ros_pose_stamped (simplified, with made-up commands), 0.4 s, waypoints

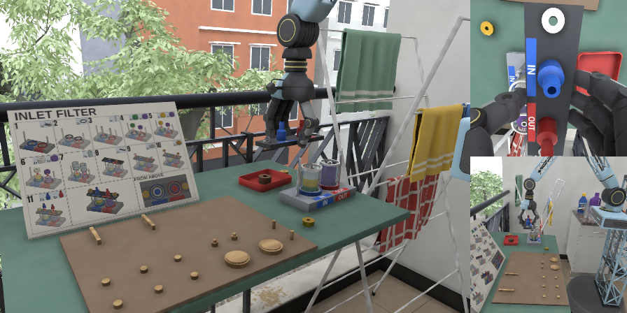R 674 93 183, 0 0 -100, 99 14 0, 52, tips 0 -38 175, 30 37 178, 0 37 178, -30 37 178. Base. Camera -64 698 386, 83 -48 -27, -50 -87 2
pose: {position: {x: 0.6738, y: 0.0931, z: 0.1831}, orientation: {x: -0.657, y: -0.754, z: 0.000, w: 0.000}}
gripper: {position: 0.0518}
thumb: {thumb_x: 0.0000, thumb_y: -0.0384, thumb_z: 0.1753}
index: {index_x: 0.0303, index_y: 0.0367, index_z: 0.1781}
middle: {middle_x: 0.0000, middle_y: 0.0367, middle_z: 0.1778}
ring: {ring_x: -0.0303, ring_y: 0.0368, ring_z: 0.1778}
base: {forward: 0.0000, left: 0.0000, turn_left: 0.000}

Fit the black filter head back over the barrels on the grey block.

pose: {position: {x: 0.6735, y: 0.0627, z: 0.1680}, orientation: {x: -0.654, y: -0.757, z: 0.004, w: -0.001}}
gripper: {position: 0.0374}
thumb: {thumb_x: 0.0000, thumb_y: -0.0101, thumb_z: 0.1666}
index: {index_x: 0.0303, index_y: 0.0199, index_z: 0.1741}
middle: {middle_x: 0.0000, middle_y: 0.0211, middle_z: 0.1747}
ring: {ring_x: -0.0303, ring_y: 0.0206, ring_z: 0.1743}
base: {forward: -0.0002, left: 0.0000, turn_left: 0.000}
